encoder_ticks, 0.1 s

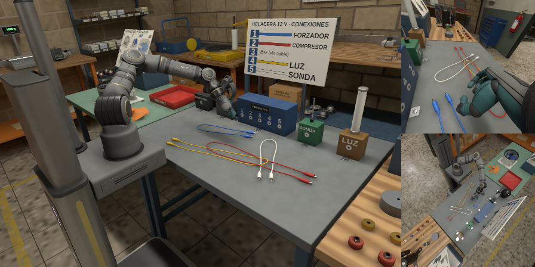R joints -46 64 -69 95 20 51 128, 519 -151 99, 45 -27 -85, -66 -74 -11, 12, tips 15 22 90, 14 57 91, 5 36 63. Torso joints 554. Base. Camera -281 -838 573, 58 68 -46, 73 -68 -9
1526,2772,1262,3129,2270,2628,3501,12,15,22,90,14,57,91,5,36,63,554,0,0,2048

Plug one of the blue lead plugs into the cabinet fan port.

1593,2823,1287,3026,2295,2722,3562,12,15,22,90,14,57,91,5,36,63,554,0,0,2048
